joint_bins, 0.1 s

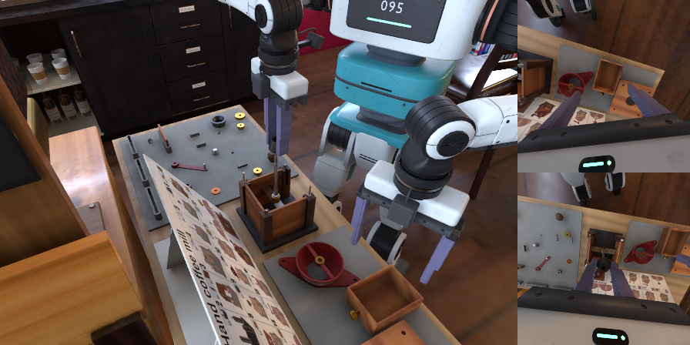R joints 105 21 -97 90 -76 89 -88, 468 -67 1025, 0 -1 -100, 41 91 0, 33. L joints 94 38 -95 83 -86 88 -135, 533 220 957, 0 0 -100, 0 100 0, 113. Torso joints 386. Base. Camera 933 272 1455, -57 -48 -66, -62 78 -3

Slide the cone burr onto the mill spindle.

127 128 127 128 127 127 130 1 128 128 128 128 128 128 128 225 128 128 128 128
